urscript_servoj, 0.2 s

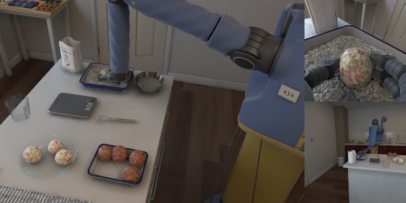R joints -37 113 -57 110 -43 -51 -33, 12 -1032 937, -31 -83 -46, -94 35 0, 52, tips 0 -37 177, 15 36 178, -15 39 178. Torso joints 805. Base. Camera 1088 -60 1890, -67 -40 -62, -55 83 6
servoj([-0.6448, 1.9688, -0.9944, 1.9269, -0.7432, -0.8818, -0.5750])
rq_move(169)
set_thumb([0.000, -0.037, 0.177])
set_index([0.015, 0.036, 0.178])
set_middle([-0.015, 0.039, 0.178])
set_torso([0.805])
set_base([0.000, 0.000, 0.0000])

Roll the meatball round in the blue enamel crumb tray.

servoj([-0.6325, 2.0242, -1.0558, 1.9412, -0.5740, -0.7822, -0.6523])
rq_move(193)
set_thumb([0.000, -0.032, 0.176])
set_index([0.015, 0.033, 0.177])
set_middle([-0.015, 0.035, 0.177])
set_base([0.000, 0.000, 0.0002])
